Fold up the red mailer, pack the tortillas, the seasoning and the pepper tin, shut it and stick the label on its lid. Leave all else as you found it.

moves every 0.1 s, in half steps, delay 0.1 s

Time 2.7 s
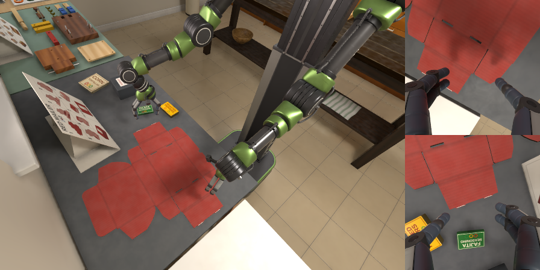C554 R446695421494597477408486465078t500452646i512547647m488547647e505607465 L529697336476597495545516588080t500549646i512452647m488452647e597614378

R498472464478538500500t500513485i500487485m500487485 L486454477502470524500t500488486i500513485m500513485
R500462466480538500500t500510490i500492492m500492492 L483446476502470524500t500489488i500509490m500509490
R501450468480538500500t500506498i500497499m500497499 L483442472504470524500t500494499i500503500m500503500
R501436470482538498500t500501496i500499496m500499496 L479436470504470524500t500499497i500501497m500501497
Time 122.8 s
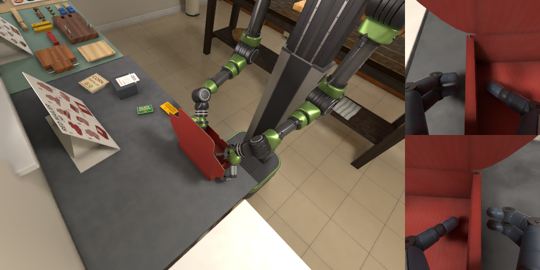C554 R497711396450576459428489569045t500469629i512531631m488530631e569643491 L535711352452576456443511582045t500532630i512469631m488470631e640643408

R516428514499516474500 L515428512526484495500
R527412523505516469500 L529414523531484489500
R535408530515510466500 L537410530532488481500
R537418530521506468500 L537418530530494475500
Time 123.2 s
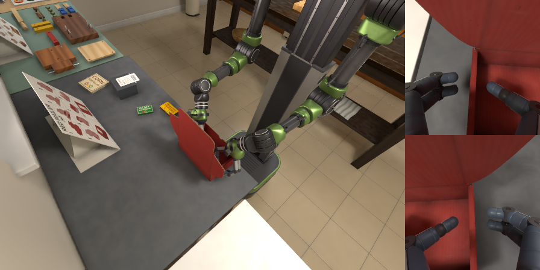C554 R500699399459584464434500575045t500469629i512531631m488530631e571643494 L538699354459584465436501577045t500532630i512469631m488470631e642643410

R524444522518502478500 L524444522520498478500
R511474511
L504494504
L502498502
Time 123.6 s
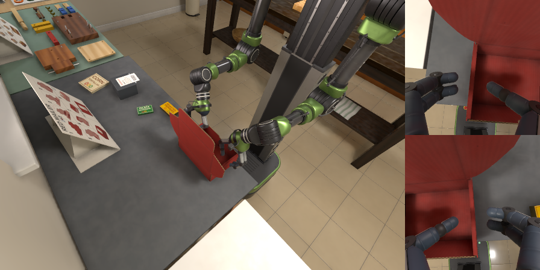C554 R504690403469591473435501576045t500469629i512531631m488530631e570643493 L542690358469591474435500576045t500532630i512469631m488470631e641643409

hold
hold
hold
L502498502
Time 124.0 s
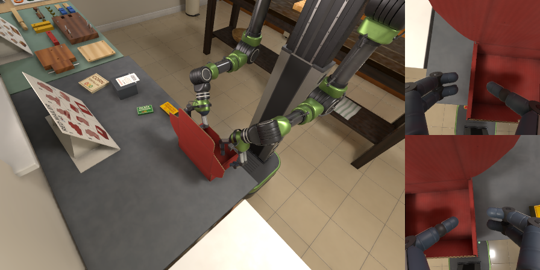C554 R504690403469591473435500576045t500469629i512531631m488530631e570643493 L542690358469591474435500576045t500532630i512469631m488470631e641643409

L502498502
hold
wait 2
Rt500490506i500509505m500509505
Rt500467511i500533511m500533511
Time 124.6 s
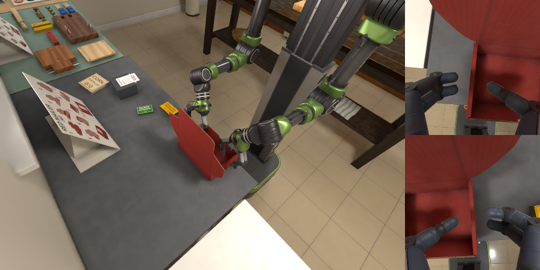C554 R504690403469591473435500576045t500468630i512531631m488531631e570643493 L542690358469591474435500576045t500532630i512469631m488470631e641643409

Rt500444504i500557504m500557504
Rt500441491i500559492m500559492
Ri500537488m500538488
Ri500517491m500516492
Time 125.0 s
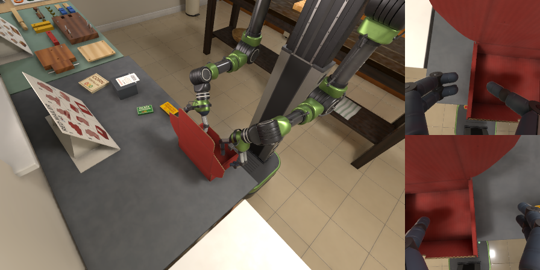C554 R504690403469591473435500576126t500408634i512591636m488591636e570643493 L542690358469591474435500576045t500532630i512469631m488470631e641643409

Rt500494495i500507495m500507495
Rt500497498
R499498506500502498500t500505503i500494503m500495503 L504496504
R481490534497512494500t500513509i500487508m500487508 L513482511
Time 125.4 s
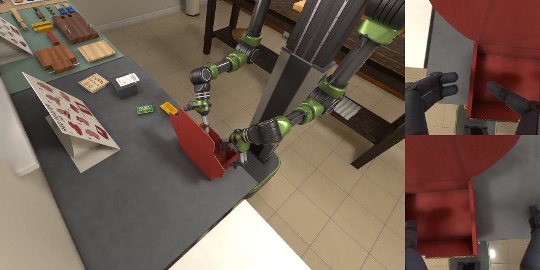C554 R504690403469591473435501576126t500398628i512600630m488599631e570643493 L542690358469591474435500576045t500532630i512469631m488470631e641643409

R460480564495524490500t500512509i500487509m500487509 L524466520
R441480587495532488500t500511508i500488509m500489508 L531456527
R429482592497536488500i500494504m500494504 L535456530
R423488590499536492500t500507505i500493504m500494504 L540464534
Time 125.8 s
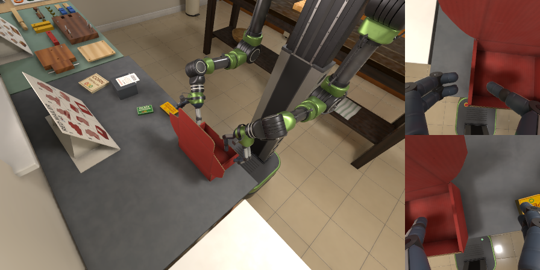C554 R496688414471592475447506584126t500412638i512586640m488586640e572643495 L546684361469591474435500576045t500532630i512469631m488470631e645643412

R419488587499538494500t500505502m500495502 L542470536
R414490583501540494500t500509504i500492504m500492504 L546476537
R412488582504540496500t500501501i500499501m500499501 L548478539
R412488580504542496500t500499500 L551482541
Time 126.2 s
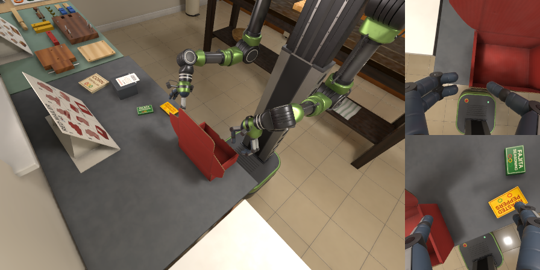C554 R481686430471594481469509595126t500421642i512579644m488579644e570643494 L554679368469591474435500576045t500532630i512469631m488470631e652642417

R412488578504542498500m500502499 L551484543
R411490576506542497500 L551486543
R409488574506542499500 L551486543
R409488572506542499500 L551488541
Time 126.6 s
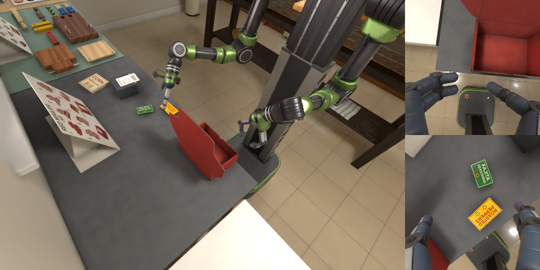C554 R464684444470595491494507600126t500419642i512580643m488580643e563642493 L563676375469591474435500576045t500532630i512469631m488470631e661641423

R407488572504542500500 L551490541
R407488572504540500500 L551492541
R407488572504540500500 L551492543
R407486570506540499500 L551492543
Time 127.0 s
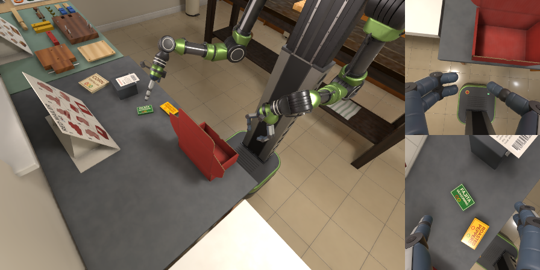C554 R447682457470595502520505598126t500418642i512580643m488580643e553640491 L572674383469591474435500576045t500532630i512469631m488470631e671638429

R407488570504540500500 L551492543
R405488570504538500500 L553492541
R407490570504538500500 L553494543
R409488570504538498500 L553496543
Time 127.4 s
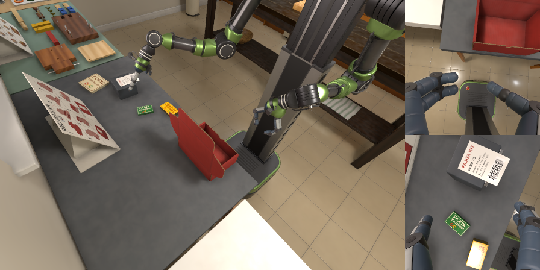C554 R429681470473596511543502590126t500418642i512580643m488580643e539636491 L581673390469591474435500576045t500532630i512469631m488470631e682632434

R416490565502536498500 L548496539
R444492546502524498500 L535498527
hold
R496496504 L506500503
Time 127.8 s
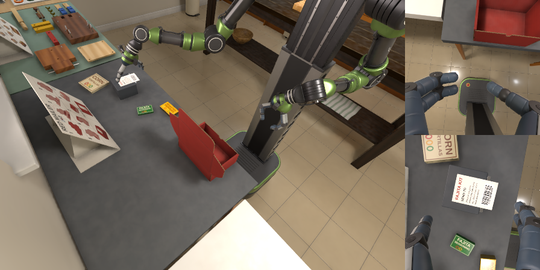C554 R416680480477596517560500580126t500418642i512580643m488580643e526630492 L588672397469591474435500576045t500532630i512469631m488470631e693626436

hold
hold
hold
hold
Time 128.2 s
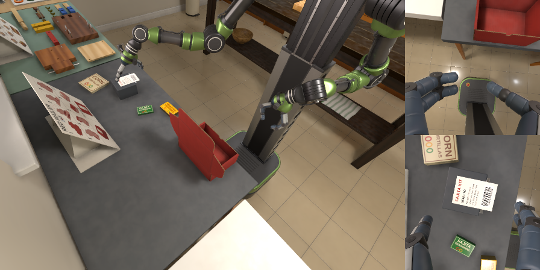C554 R415679480477596517560500580126t500418642i512580643m488580643e525629492 L588673397469591474435500576045t500532630i512469631m488470631e694625436

B502498500
B507490500
B514480500
B522470500
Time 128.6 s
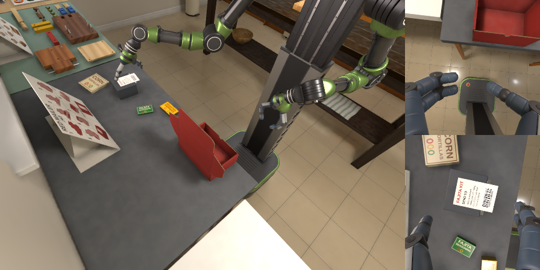C554 R413678481477596518560500580126t500418642i512580643m488580643e523629492 L586672397469591474435499576045t500532630i512469631m488470631e692625437

B528461501
B532454501
B535451500
B536449500
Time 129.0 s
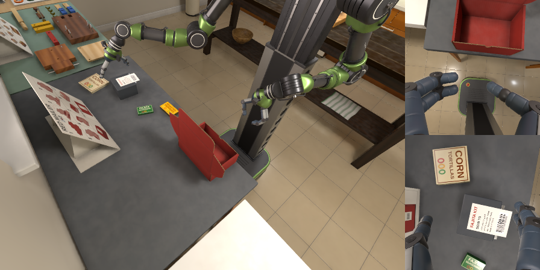C554 R391679486477596517560500580126t500418642i512580643m488580643e504629497 L564673403469591474435500576045t500532630i512469631m488470631e673625441

B536450501
R506496499 B534453501
B530459500
B524466500
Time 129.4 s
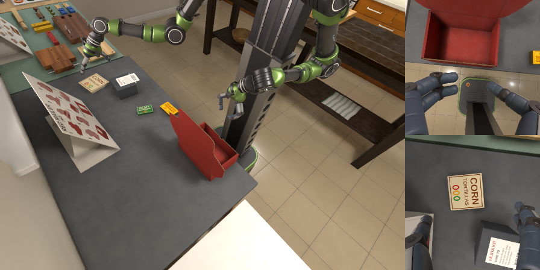C554 R365680492477596517560500580126t500418642i512580643m488580643e478629503 L538673409469591474435500576045t500532630i512469631m488470631e647625448

B518475500
B511485500
hold
hold
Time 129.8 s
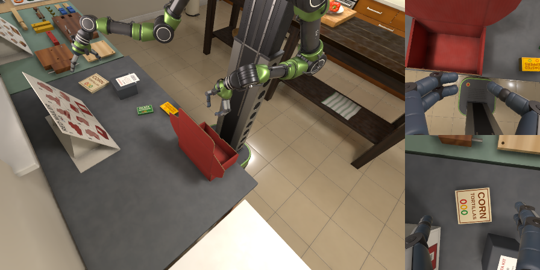C554 R353680495478596517560500580126t500418642i512580643m488580643e464630506 L526673412470592474435500576045t500532630i512469631m488470631e633625452

hold
hold
hold
hold
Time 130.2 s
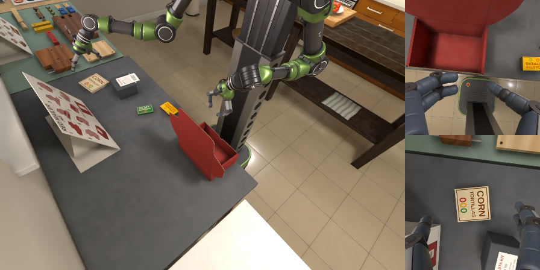C554 R355679494477596517560500580126t500418642i512580643m488580643e464629506 L528673411469591474435500576045t500532630i512469631m488470631e633625452

hold
hold
hold
hold
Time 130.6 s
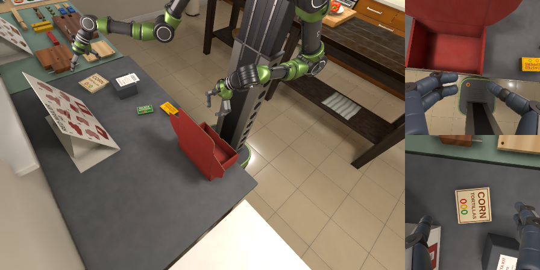C554 R354680494477596517560500580126t500418642i512580643m488580643e464629506 L527673412469591474435500576045t500532630i512469631m488470631e633625451

hold
hold
R504488502500508500500
R506484503500514500500
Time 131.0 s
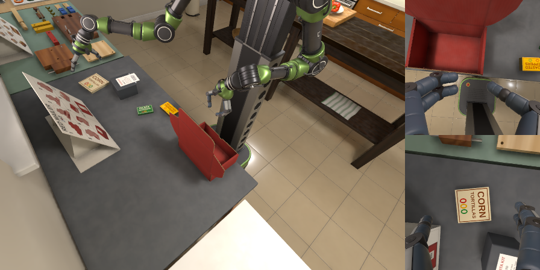C554 R354680494477596517560500580126t500418642i512580643m488580643e464629506 L527673412469591474435500576045t500532630i512469631m488470631e633625452

R509516505500518500500
R511560505500518502500
R510594503500514502500
R506596501500510502500
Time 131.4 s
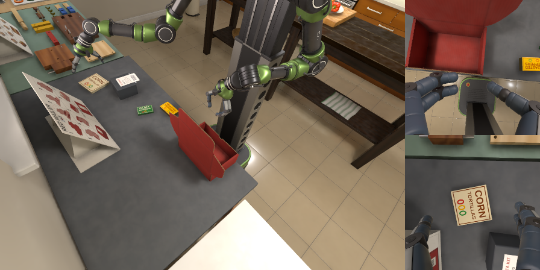C554 R356685495479596520568500573126t500418642i512580643m488580643e465630506 L527673412469591474435500576045t500532630i512469631m488470631e633625452

R502566502
R502530502500502500500
hold
R504498500
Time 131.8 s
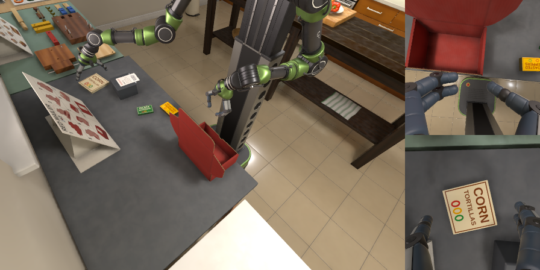C554 R356696496480596520571500571126t500418642i512580643m488581643e465630506 L527673412469591474435500576045t500532630i512469631m488470631e633625452

hold
R500498500500498500500
R490496499500484502500
R480496500500472502500
